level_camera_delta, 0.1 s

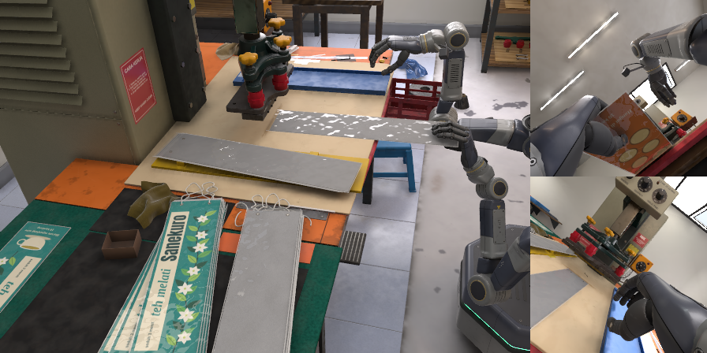R 297 699 1476, -62 78 9, -77 -63 11, 30, tips 15 24 124, 21 69 125, 4 69 125, -12 70 122, -28 72 109. L 428 819 1269, -91 -22 34, -25 97 -6, 6, tips 15 -36 125, 21 -58 126, 4 -57 125, -12 -54 122, -28 -56 109. Base. Camera 1580, -5 59 80, 100 9 0

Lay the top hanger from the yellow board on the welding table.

R500500500t500500500i500500500m500500500r500501500l500500500 L501500496501498493506t500504499i500498500m500497500r500493500l500494500 B500500500
